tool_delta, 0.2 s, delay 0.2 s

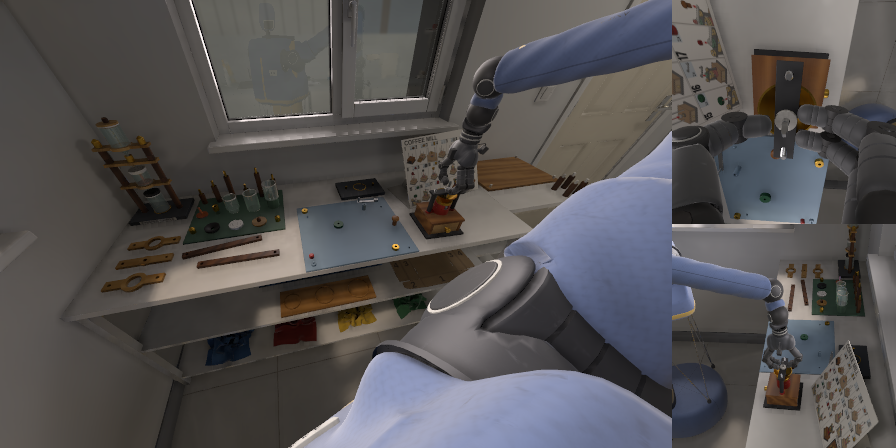R 412 449 710, -2 100 5, 17 5 -98, 26, tips 0 -25 158, 15 23 160, -15 24 160. Base. Camera 628, 0 66 75, 100 0 0

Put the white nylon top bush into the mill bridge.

R500497494495501500501t500500500i500500501m500500501 B500500500
